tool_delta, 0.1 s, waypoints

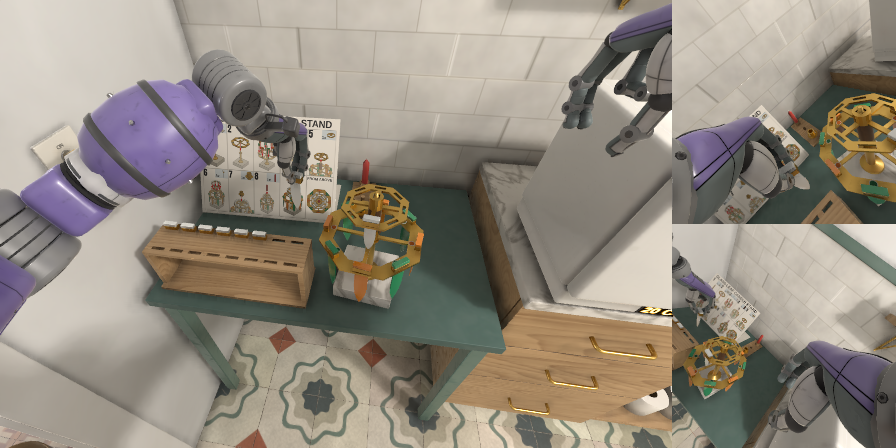R 279 157 299, 0 100 0, -10 0 99, 41, tips 15 19 124, 23 75 125, 7 75 126, -10 40 66. L -80 346 478, 0 100 0, -37 0 -93, 7, tips 15 -36 124, 24 -58 125, 7 -58 125, -10 -42 56. Base. Camera 1400, 0 71 70, 100 0 0

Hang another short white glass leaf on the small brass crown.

R500500500498500500501t500499500i500500500m500500500r500500500 L531483463500500516493t501487496i499505498m499506497r500500500 B501500500
